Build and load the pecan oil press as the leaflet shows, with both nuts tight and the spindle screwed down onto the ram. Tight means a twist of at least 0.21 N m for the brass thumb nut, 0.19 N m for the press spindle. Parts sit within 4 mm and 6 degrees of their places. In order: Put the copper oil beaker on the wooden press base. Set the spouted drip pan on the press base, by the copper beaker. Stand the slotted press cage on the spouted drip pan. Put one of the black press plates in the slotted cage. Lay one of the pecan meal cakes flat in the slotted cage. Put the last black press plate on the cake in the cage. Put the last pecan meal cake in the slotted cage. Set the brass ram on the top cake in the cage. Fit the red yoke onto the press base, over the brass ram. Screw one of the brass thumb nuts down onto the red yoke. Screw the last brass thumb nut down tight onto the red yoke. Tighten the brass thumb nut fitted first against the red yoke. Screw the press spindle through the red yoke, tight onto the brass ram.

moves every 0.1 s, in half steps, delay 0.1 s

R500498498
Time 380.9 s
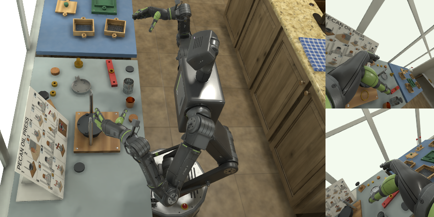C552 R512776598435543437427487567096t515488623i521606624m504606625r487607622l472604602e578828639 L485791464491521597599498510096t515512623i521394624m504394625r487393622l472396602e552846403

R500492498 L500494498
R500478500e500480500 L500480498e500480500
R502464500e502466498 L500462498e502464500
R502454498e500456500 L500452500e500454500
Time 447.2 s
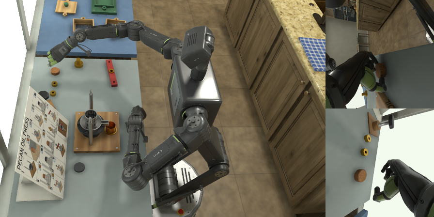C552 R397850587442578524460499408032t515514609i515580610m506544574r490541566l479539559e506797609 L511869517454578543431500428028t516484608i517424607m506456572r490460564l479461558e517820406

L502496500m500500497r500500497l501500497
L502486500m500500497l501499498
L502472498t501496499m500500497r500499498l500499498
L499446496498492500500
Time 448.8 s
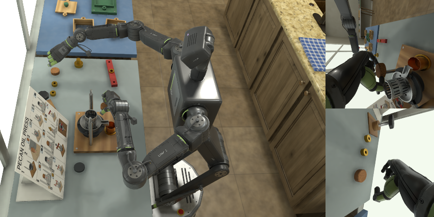C552 R397850587442578524460499408032t515514609i515580610m506544574r490541566l479539559e506797609 L470826496439578515475499403025t516481606i517426607m506456567r490459559l478459554e515797396

L425492459500474500500
L451510473500476500500
L480522489500480502500
L497518496
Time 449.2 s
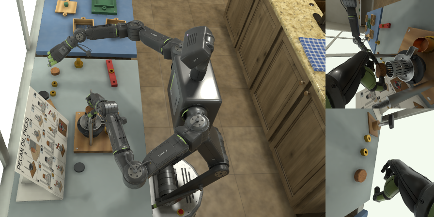C552 R397850587442578524460499408032t515514609i515580610m506544574r490541566l479539559e506797609 L458827490438578504493499400025t516481606i517427607m506456567r490459559l478459554e515798396

hold
hold
hold
L506506501502500500500
L509514503504500499500
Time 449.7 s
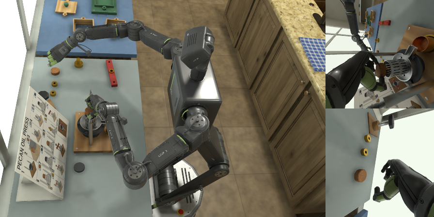C552 R397850587442578524460499408032t515514609i515580610m506544574r490541566l479539559e506797609 L458828490437578504493500400025t516481606i517427607m506456567r490459559l478459554e515799396

L506516501504500499500
L504512497
L502506498
hold
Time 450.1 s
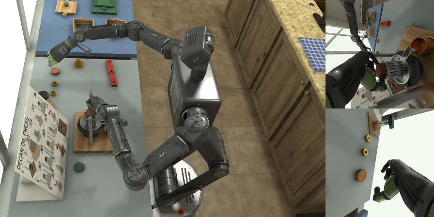C552 R397850587442578524460499408032t515514609i515580610m506544574r490541566l479539559e506797609 L459832491438578505493502400025t516481606i517427607m506456567r490459559l478459554e516801396

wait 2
Li500502499
L502498498t500501500i500501500
Lt499502500i500498500
Lt499505503i500496500
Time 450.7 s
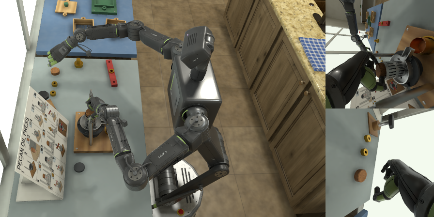C552 R397850587442578524460499408032t515514609i515580610m506544574r490541566l479539559e506797609 L459832491438578505493502400025t517482607i517426607m506456567r490459559l478459554e516801396

Lt499508508i499489510m500500502r500500502l500500501
L504494499t499506508i499492509m500500505r500501503l501502503
L504482497t499506507i499494507m500500506r500502503
L502466498t499504504r500501503l501501504
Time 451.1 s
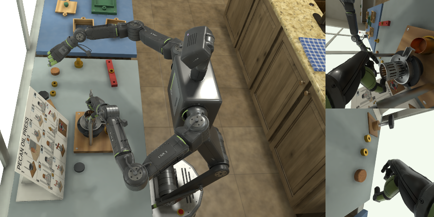C552 R398850587442578524460499408032t515514609i515580610m506544574r490541566l479539559e506797609 L459831491437578505493501400037t514489614i516416616m506456570r490460562l479460556e516801396

L502438498499500496500t500503502m500500503l500500503
L502416498498502490500t501500500r500500502l500500502e483444507
L501402492498504486500r500500502l500500501
L499398482497506482500
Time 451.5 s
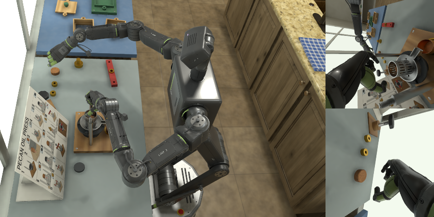C552 R397850587442578524460499408032t515514609i515580610m506544574r490541566l479539559e506797609 L459817490441581505493501400041t515492617i515415618m506456574r490460565l478461559e513790397

L497412454497506478500r500499501
L494436424496506476500
L493478404496506476500
L492514398497506480500
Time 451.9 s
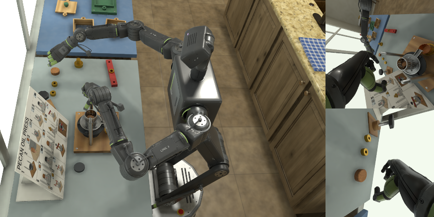C552 R397850587442578524460499408032t515514609i515580610m506544574r490541566l479539559e506797609 L458801479455589505488500401040t515491616i515415618m506456574r490460566l478461559e515783394

L492538400497504482500
L493546404497504484500e526518474
L492556410497504484500e525520478
L493566416495504485500e514520488
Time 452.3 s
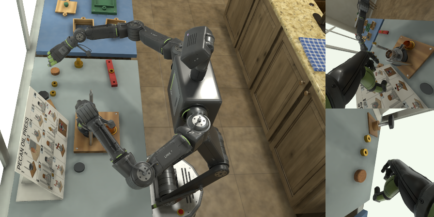C552 R397850587442578524460499408032t515514609i515580610m506544574r490541566l479539559e506797609 L456810457468595505485500401040t515491616i515415618m506456574r490460566l478461559e521788388

L492578428495504483500
L494588440495504483500
L495594458497504482500
L496600474497504484500
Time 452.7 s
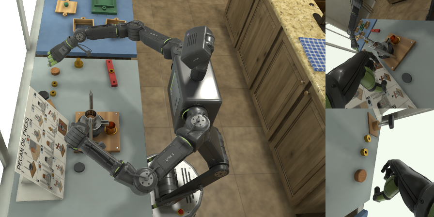C552 R397850587442578524460499408032t515514609i515580610m506544574r490541566l479539559e506797609 L455828442481598503481499402040t515491616i515415618m506456574r490460566l478461559e522795388

L498604486495504485500
L499604494496504486500e480532528
L500602500496504486500
L500592500498502488500
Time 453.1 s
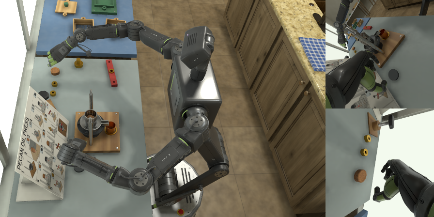C552 R397850587442578524460499408032t515514609i515580610m506544574r490541566l479539559e506797609 L454851439493600501478500402040t515491616i515415618m506456574r490460566l478461559e519803394

L500572502498502490500
L500546500497502494500
L502520500
L504504499500500500500
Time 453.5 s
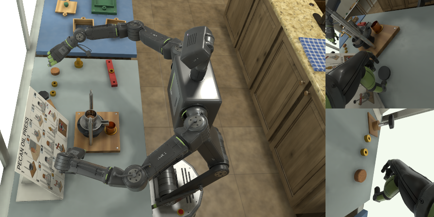C552 R397850587442578524460499408032t515514609i515580610m506544574r490541566l479539559e506797609 L454866440500600500476500403040t515491616i515415618m506456574r490460566l478461559e516808399

hold
hold
hold
hold
L502478498
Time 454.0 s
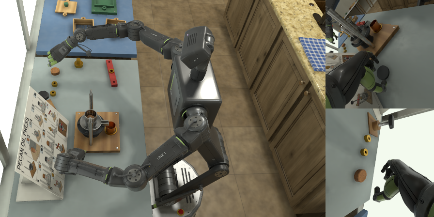C552 R397850587442578524460499408032t515514609i515580610m506544574r490541566l479539559e506797609 L454866440500600500476500403040t515491616i515415618m506456574r490460566l478461559e516808399

L504460499498498500500
L506452501494490501500
L513454506490480500500
L529448514486474498500e521466466
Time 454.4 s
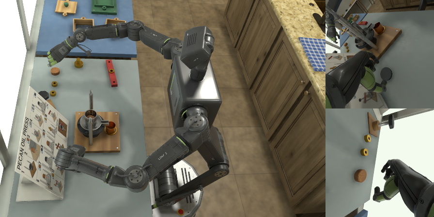C552 R397850587442578524460499408032t515514609i515580610m506544574r490541566l479539559e506797609 L455857440500600495484495401040t515491616i515415618m506456574r490460566l478461559e518804395

L546444521484470499500
L559438529484472499500
L570438533484474499500
L574438535486474500500
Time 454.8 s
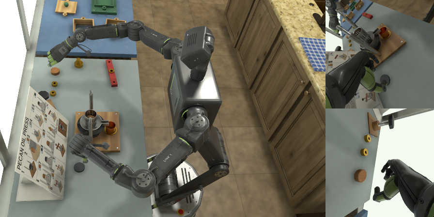C552 R397850587442578524460499408032t515514609i515580610m506544574r490541566l479539559e506797609 L467844446502598483505483402040t515491616i515415618m506456574r490460566l478461559e524796386

L577440536486474498500
L573440539486472498500
L565442540484470499500
L549444541484470499500
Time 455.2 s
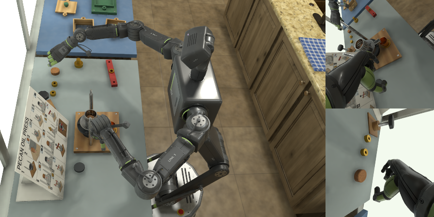C552 R397850587442578524460499408032t515514609i515580610m506544574r490541566l479539559e506797609 L482831454507596472525471408040t515491616i515415618m506456574r490460566l478461559e526789384

L533446543483470497500
L515450542481468497500e452452544
L498452541482468499500
L480454542484470499500
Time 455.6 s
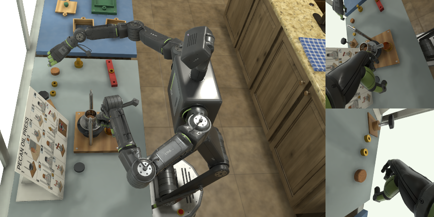C552 R397850587442578524460499408032t515514609i515580610m506544574r490541566l479539559e506797609 L486820463515591462546459421040t515491616i515415618m506456574r490460566l478461559e517779392

L462458543484470499500
L446464545484470499500
L439470546484472501500
L447488537484472501500
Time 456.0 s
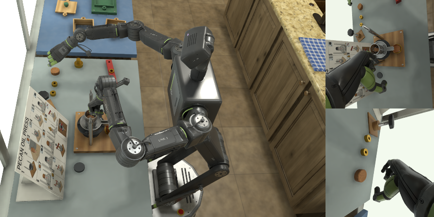C552 R397850587442578524460499408032t515514609i515580610m506544574r490541566l479539559e506797609 L475812473525586455561450439040t515491616i515415618m506456574r490460566l478461559e506770410

L463508524484474501500
L482520511488478502500
L494522503490484502500
L502514500
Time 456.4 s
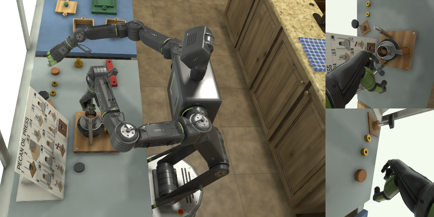C552 R397850587442578524460499408032t515514609i515580610m506544574r490541566l479539559e506797609 L470815476533581452570445455040t515491616i515415618m506456574r490460566l478461559e502770419

hold
hold
hold
Lt515493502i500491500m500500506r500500501
Lt541473498i502474499m498490532r500500517l501502505
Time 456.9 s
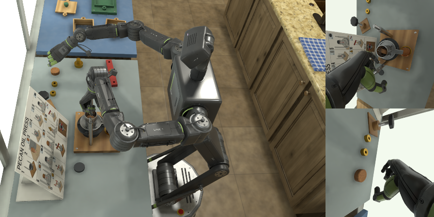C552 R397850587442578524460499408032t515514609i515580610m506544574r490541566l479539559e506797609 L470816477533581451571445456040t519490617i515413618m506457576r490460566l478461559e502770420

Lt553452485i506454488m497447550r497473548l497493529
Lt540436469i509458484m498403527r492422545l487458544
Lt507435462i509475485m500405492r493403513l477425524
Lt486451470i505491492r496427483l484430498
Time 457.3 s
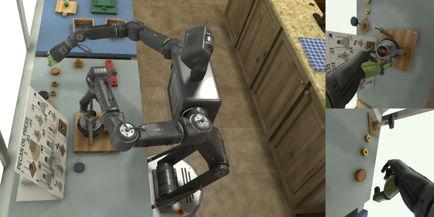C552 R397850587442578524460499408032t515514609i515580610m506544574r490541566l479539559e506797609 L470816477533581451571445456043t575423590i524363604m503366618r483388619l463421606e502770419

Lt484474483i503494494m501488491r500475487l494466488
Lt490493498i502499500m501509507r501497498l499490492
Lt493507510i502511511m500549522r502528516l500505503
Lt489515517i502520516m501594498r505578508l508541512
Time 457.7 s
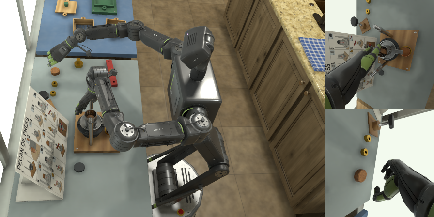C552 R397850587442578524460499408032t515514609i515580610m506544574r490541566l479539559e506797609 L470816477533581452571445456019t558400578i528362603m504369619r483369610l458386593e502770419

Lt480520516i502522515m501591456r507595467l518574490
Lt478513509i501515509m500554442r505565441l517566459
Lt486508503m500513463r502521453l515529454
Lt494503499i499507504l505504475
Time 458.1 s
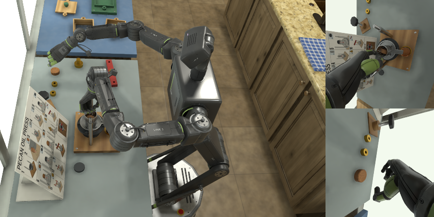C552 R397850587442578524460499408032t515514609i515580610m506544574r490541566l479539559e506797609 L470816477533581452571445456000t534418594i529384619m505461571r490464566l478463564e502770419

L502500498t499503501i500506503m500500494r500499494l501499492
L502502498i500504502m500499495r500499496l500500496
L501514496t500502501r500500498l500500498
L501524494500498500500r500500498l500500499
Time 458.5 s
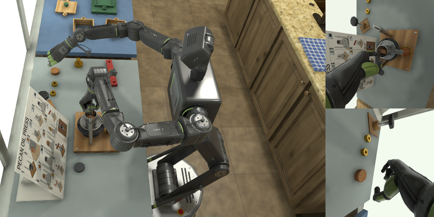C552 R397850587442578524460499408032t515514609i515580610m506544574r490541566l479539559e506797609 L469817476533581451571445456000t533421594i529390622m505460564r490463560l478463555e502771419

L501518494t500501500
hold
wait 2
L502500500
L502504498
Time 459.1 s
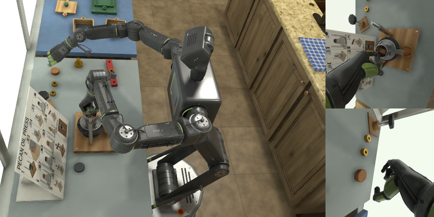C552 R397850587442578524460499408032t515514609i515580610m506544574r490541566l479539559e506797609 L469820476534581452571444457000t533422594i529390622m505460564r490463559l478463555e501772419

L502508498500500502500
L502510498
L502510500
L504510499502502500500
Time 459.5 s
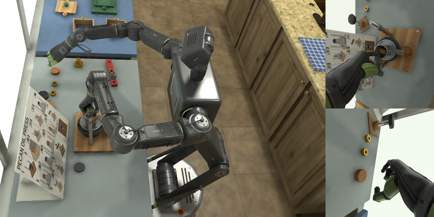C552 R397850587442578524460499408032t515514609i515580610m506544574r490541566l479539559e506797609 L469822476533581452571445457000t533422594i529390622m505460564r490463559l478463555e501773419

L504510499
L502510498
L502508498e500500500
L502508500502500502500
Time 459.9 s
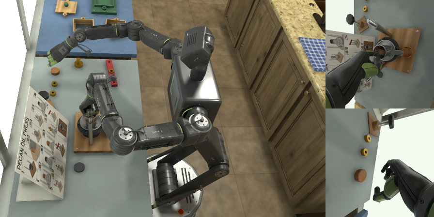C552 R397850587442578524460499408032t515514609i515580610m506544574r490541566l479539559e506797609 L469825476533581452571445455000t533422594i529390622m505460564r490463559l478463555e501774418

L502508502506500501500
L504508501508500501500
L504506501508500501500
L505508503506500501500
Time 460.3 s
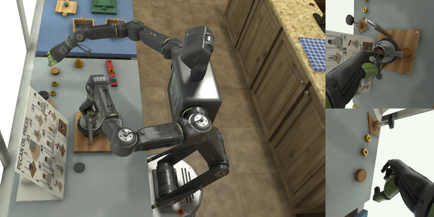C552 R397850587442578524460499408032t515514609i515580610m506544574r490541566l479539559e506797609 L469827477532584456571448453000t533422594i529390622m505460564r490463559l478463555e502776416

L505508503506500501500
L503508504508500501500
L503506504510500500500
L505504505510500500500
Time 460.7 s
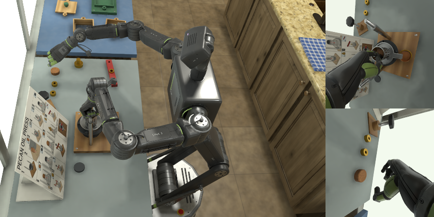C552 R397850587442578524460499408032t515514609i515580610m506544574r490541566l479539559e506797609 L469829478532586460571451450000t533422594i528391622m505460564r490463559l478463555e502778415

L505504507510500500500
L505504505510500500500
L505504505510500500500
L505506503508500501500
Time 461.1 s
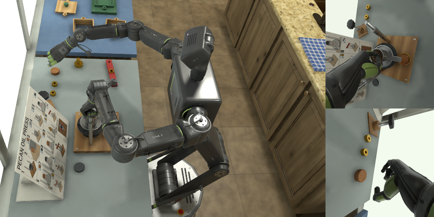C552 R397850587442578524460499408032t515514609i515580610m506544574r490541566l479539559e506797609 L470830480532589467572455447000t533422594i529390622m505460564r490463559l478463555e503781413

L504508501508500501500
L502508500508500501500
hold
hold
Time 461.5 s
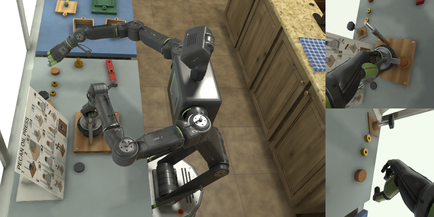C552 R397850587442578524460499408032t515514609i515580610m506544574r490541566l479539559e506797609 L470832481531591472572458444000t533422594i529390622m505460564r490463559l478463555e504783411

L504494497
L503478493496500501500
L502456489490500500500
L503436491488500498500
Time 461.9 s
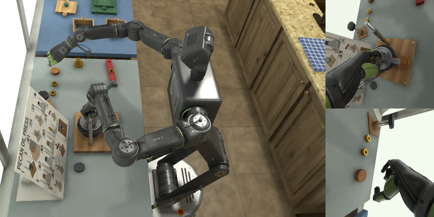C552 R397850587442578524460499408032t515514609i515580610m506544574r490541566l479539559e506797609 L470829480531590470572457445000t533422594i529390622m505460564r490463559l478463555e504780412

L501428496486500498500e494448525
L502436498490500500500
L502452500494500499500
L504474497
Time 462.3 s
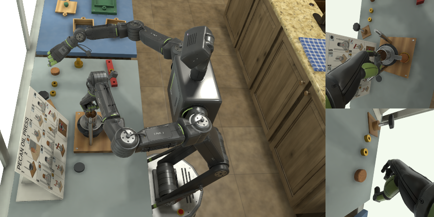C552 R397850587442578524460499408032t515514609i515580610m506544574r490541566l479539559e506797609 L470815479532587463571452449000t533422594i529390622m505460564r490463559l478463555e503771416

hold
hold
hold
hold
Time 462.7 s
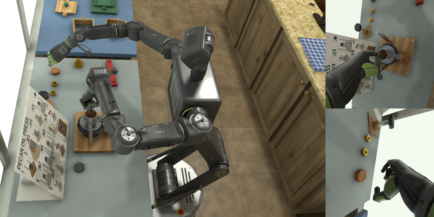C552 R397850587442578524460499408032t515514609i515580610m506544574r490541566l479539559e506797609 L470813479533587462571451450000t533422594i529390622m505460564r490463559l478463555e503770416

Lt500506508i498500500m500500501
Lt497528524i493502501m501499503r500499501
Lt491557531i490503502m501498507r500500502l500500501
Lt486571521i491504502m501499507r500499504l501500502
Lt485561505i493503501m500499506r500497507l501499504
